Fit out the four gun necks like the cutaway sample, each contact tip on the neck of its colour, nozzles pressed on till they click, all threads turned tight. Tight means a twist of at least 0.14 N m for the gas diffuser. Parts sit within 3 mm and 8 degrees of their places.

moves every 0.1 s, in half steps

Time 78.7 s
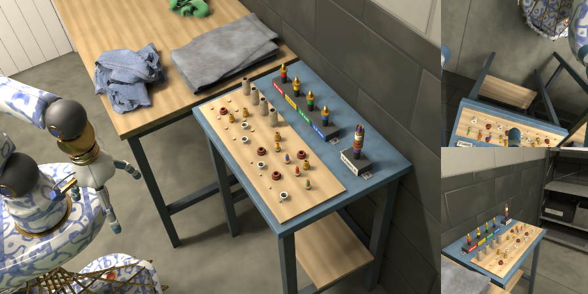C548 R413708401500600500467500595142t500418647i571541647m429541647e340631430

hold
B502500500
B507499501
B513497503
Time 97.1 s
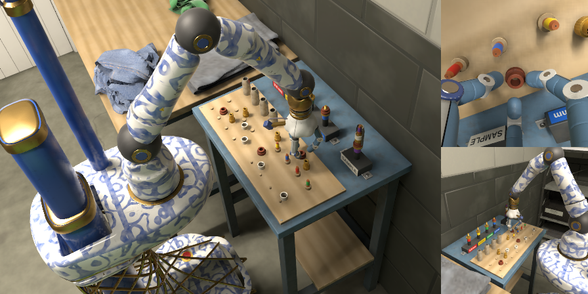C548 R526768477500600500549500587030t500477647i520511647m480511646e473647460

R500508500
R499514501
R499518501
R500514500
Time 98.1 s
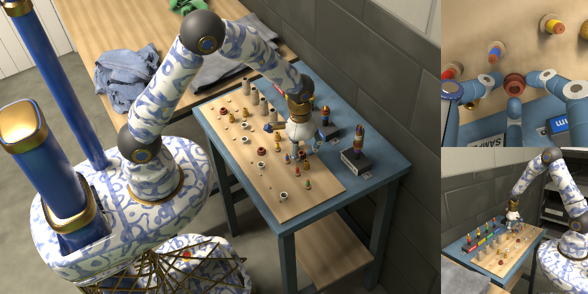C548 R526771477500600500549500587029t500478647i520511647m481511646e475649461

Rt500505500i496497500m504498500
Rt500505500i495497500m504498500
Rt500505500m504498500
Rt500500499i499500500m504498500
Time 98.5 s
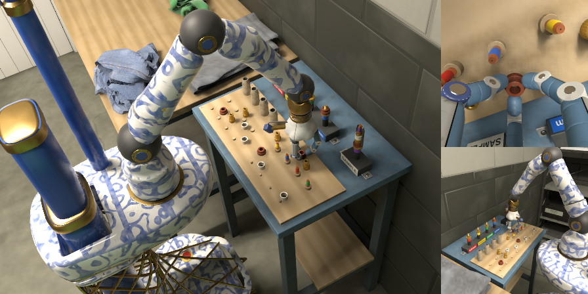C548 R526771477500600500549500587019t500484647i515509647m484509647e475649461

Rt500503498i496497497m504498498
Rt500504497i493496496m506497496
R500494500t500504499i495497498m503498498
R500482500i496498498
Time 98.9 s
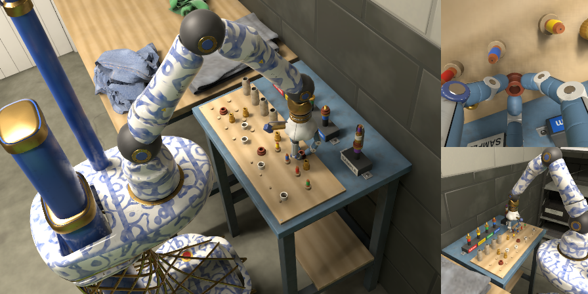C548 R526771477500600500549500587017t500484646i515508646m486508646e475648461

R500468500t500503499
R500460500
R503450511
R508442530499498501500
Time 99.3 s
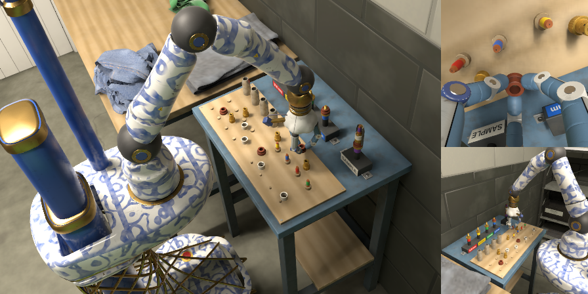C548 R527763478500600500549499587018t500484646i515508646m485509646e470645460

R516438553499496501500
R522442573500496500500
R523446586500494500500i495497498m504497498
R525450590500494500500t500504499m505497498
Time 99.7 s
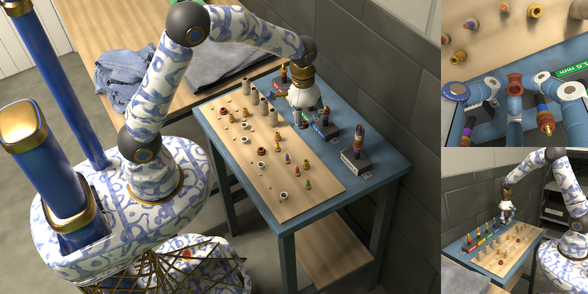C548 R530752489500600500547500588018t500484646i515508646m485509646e468645464

R525456593500494500500
R525460593500494500500
R524468591500494500500t500504498
R522480584503496500500
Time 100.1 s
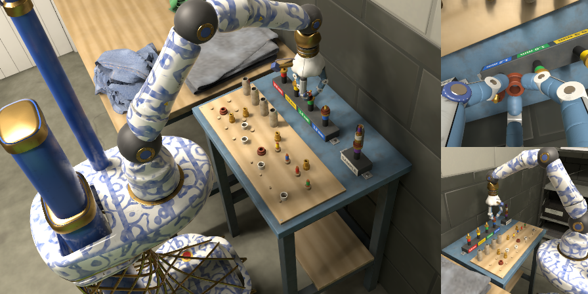C548 R536742510500600499542501591017t500484647i515508647m485509646e472649472

R519498565
R511520535501498499500
R503524514
R500514503t500502499i496498498m503497498
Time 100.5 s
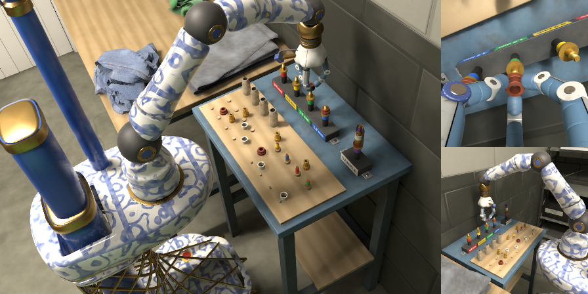C548 R538744519500600500541500591017t500484646i515508647m486509646e475654477

hold
hold
R501504499m503498498
R501508499
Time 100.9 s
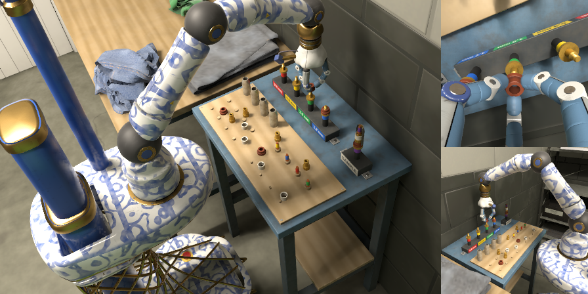C548 R538745519500600500541500591018t500484646i515508646m485508646e476654477

R501510499
R499512499
R499514499
R500514500
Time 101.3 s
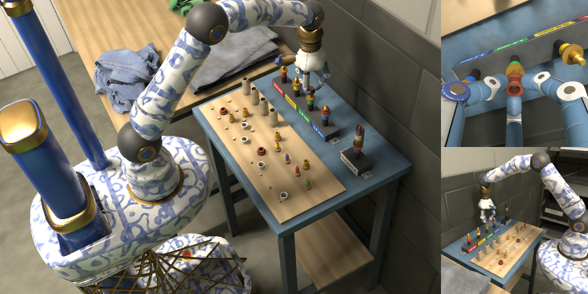C548 R538747519500600500541500591018t500484646i515508646m485508646e476655477

R500512500
R500514500
R500518500
R500522500
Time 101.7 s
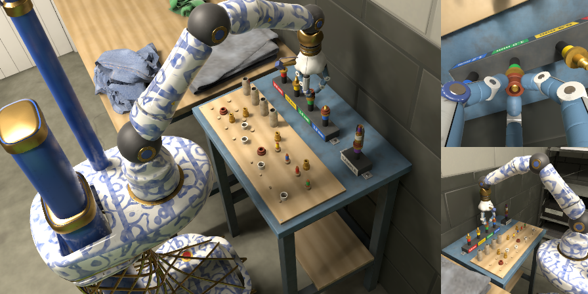C548 R538751519500600500541500591018t500484646i515508646m485508646e477656478

R500516500t500503499i497497499
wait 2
Rt500502499i498499499m502499499
R500500500t500500499i500500499m501500500
R500498500t500499500i501501500m499501500
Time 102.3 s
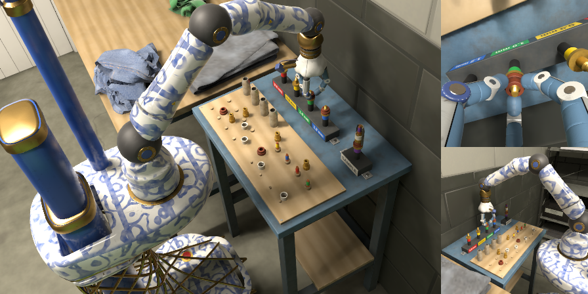C548 R538752519500600500541500591018t500483646i515508646m485508646e478656478

R500494500t500498500i502501500m498501500
R499474499t500497500i502501500m498501500
R494456494t500497500i503501500m497501500
R474454475500494500500t500496500i503502500m497502500
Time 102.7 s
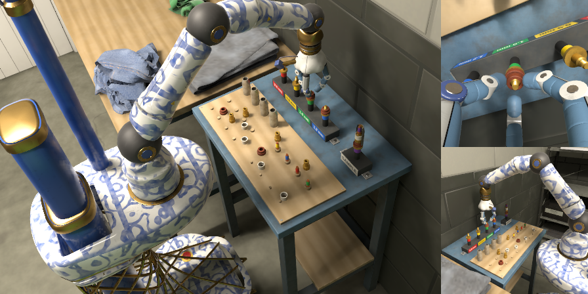C548 R538748519500600500541500591023t500480646i517510646m483509646e476654477

R448470453500486500500
R428494437500480500500
R418516430499476501500t500499500i501501500
R415532427499474501500
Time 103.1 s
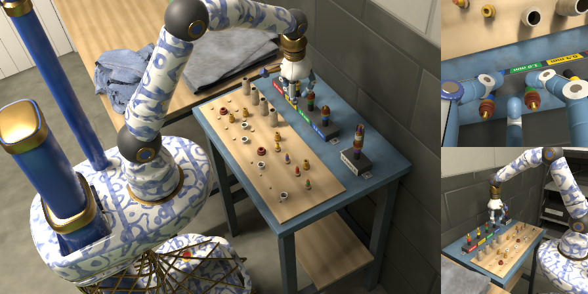C548 R525746507501600500529499596029t500478646i519511646m481511646e465644469

R416538426499472501500
R419544429500472503500
R422550431500474503500
R428554437499478501500
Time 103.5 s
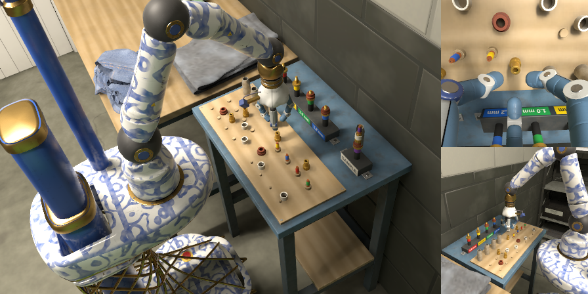C548 R508755493500600501509499600029t500477646i520512646m481511646e457638462

R436554445499480501500
R455552463499486501500
R474548478499492501500
R488530492
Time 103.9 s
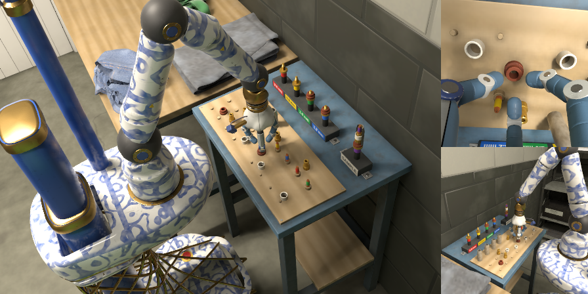C548 R498766484500600500499500600029t500477646i520512646m481511646e457638460

hold
hold
hold
hold
hold
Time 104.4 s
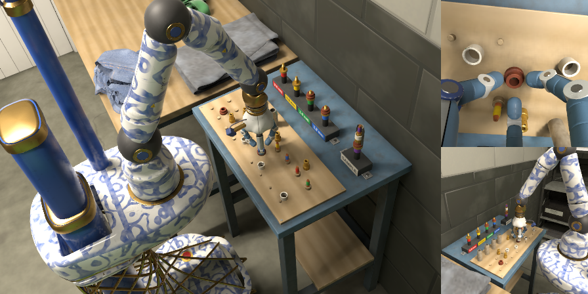C548 R497768484500600500498500600029t500477646i520512646m481511646e458639461

R501508499
R500516497
R500518497
R500516500
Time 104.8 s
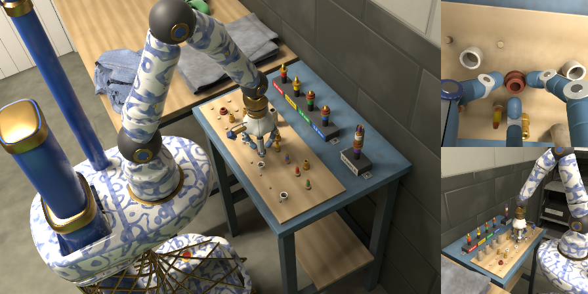C548 R497771484500600500498500600029t500477646i520512646m481511646e460640461

R500510500
hold
hold
Rt500502500i498499500m501499500
Rt500504500i496498500m503498500
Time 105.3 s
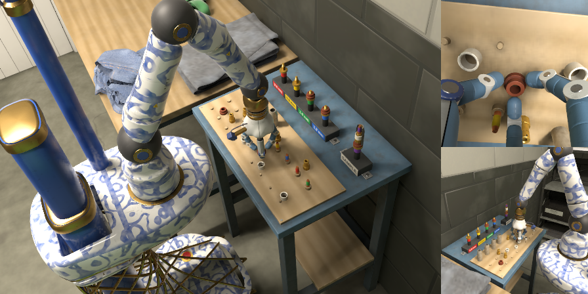C548 R497772484500600500498500600029t500478646i520511646m481511646e461640462

Rt500504500
Rt500504500i496498500m503498500
Rt500504500i496498500m503498500
Rt500504500i496498500m503498500
Rt500499500i501500500m501500500
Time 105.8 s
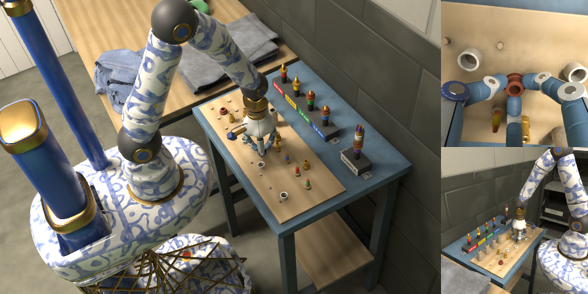C548 R497772484500600500498500600019t500483647i515509647m484509646e461640462

Rt500503498i496497497m504498498
R500498500t500504498i494496497m505497498
R500488500i495497498m504498498
R500476500t500503499i496498499m503499499
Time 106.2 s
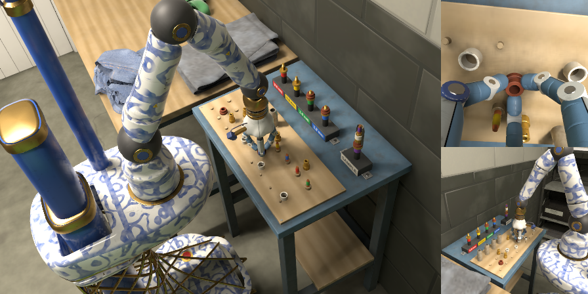C548 R497771484500600500498500600018t500483646i515508646m485508646e461640461

R500464500
R502454504m503498498
R512442520
R524434539
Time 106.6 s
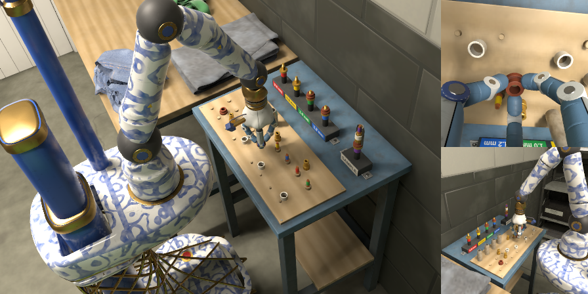C548 R498763484500600500498500600018t500483646i515508647m485509646e454637459

R537438563i495498498
R547446581t500503499m504497499
R555454591m504497498
R555458593
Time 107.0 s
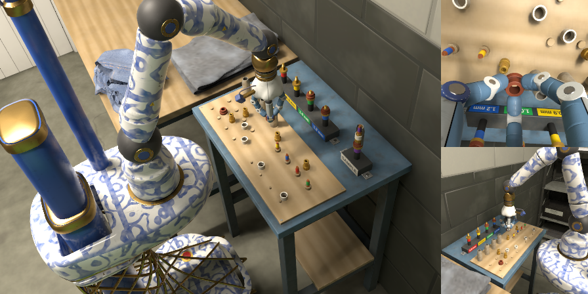C548 R507749500500600499498501600018t500483646i514509646m485508646e456638463

R556464595
R556470595
R558476596
R556480598
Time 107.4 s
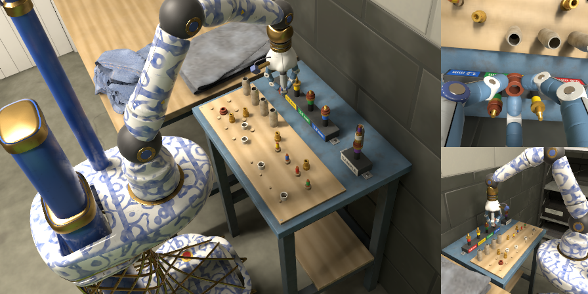C548 R519742520499600499499501600018t500483646i514509646m485508646e465645472

R553488592
R549498579
R532516553
R518528528
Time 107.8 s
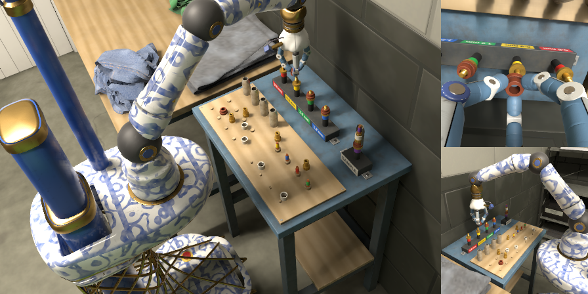C548 R529742536499600499499501600018t500483646i514509646m485508646e474656482

R507522510
Ri497498498m502498499
hold
R499500499
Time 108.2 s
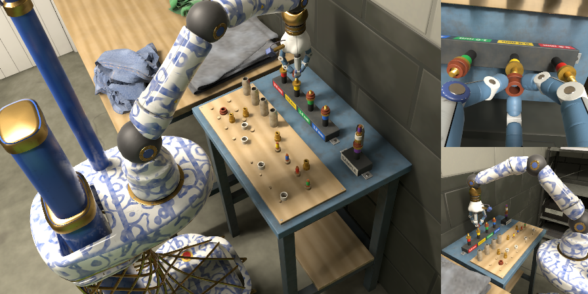C548 R530745537500600500499500600018t500483646i514509646m485508646e475657483

hold
hold
R500502500
R500506500
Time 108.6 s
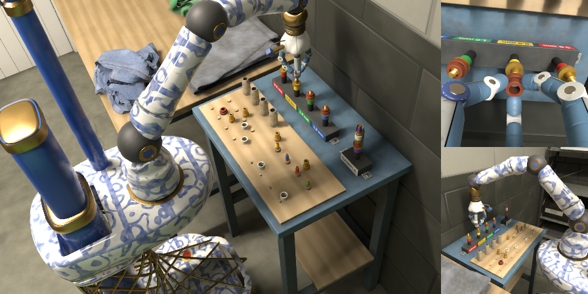C548 R530745537500600500499500600018t500483646i514509646m485508646e475657483

R500510500
R500512500
R499512499
R499512499
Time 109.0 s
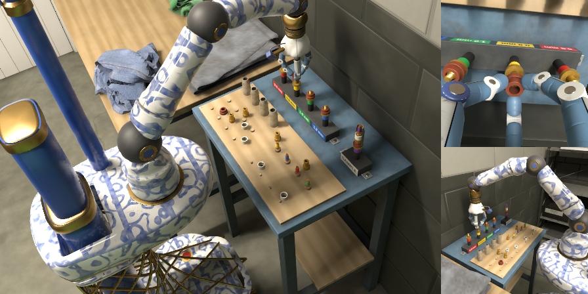C548 R529748537500600500499500600018t500483646i514509646m485508646e476658484

R500512500
R500514500
R500520500
R499522499
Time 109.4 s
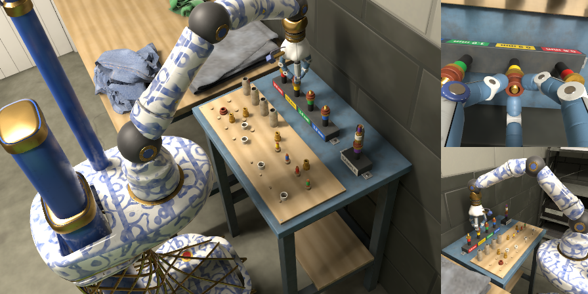C548 R529751537500600500499500600018t500483646i514509646m485508646e476659484

R500516500
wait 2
Rt500501499i498499499m501499499
R500500500t500499500i499500500m501500500
R500498500i501501500m499501500
R500492500t500498500i502501500m498501500
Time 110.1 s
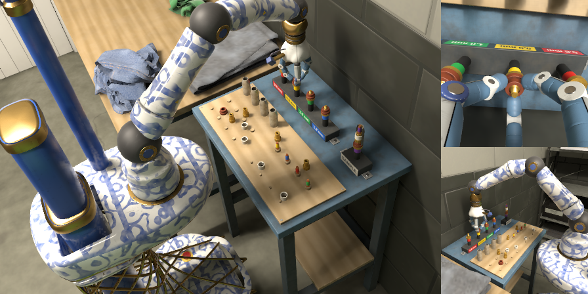C548 R529752537500600500499500600019t500483646i515509646m485508646e477659484

R500476500t500498500i502501500m498501500
R494460500t500497500i503501500m497501500
R469456498500498500500t500496500i503502500m497502500
R439464494500496500500
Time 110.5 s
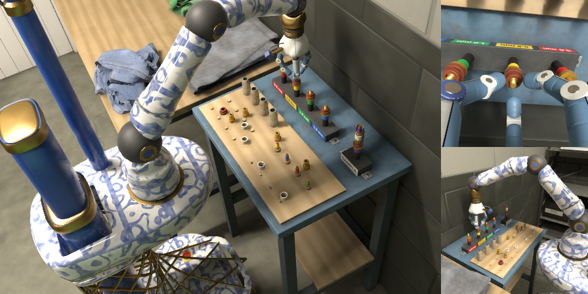C548 R527746537500600500498500600026t500479646i518510646m482510646e474656483

R412486491500496500500i502501500
R399506490500496500500m499501500
R394522490499494501500m500501501
R395528491499492501500m500501501
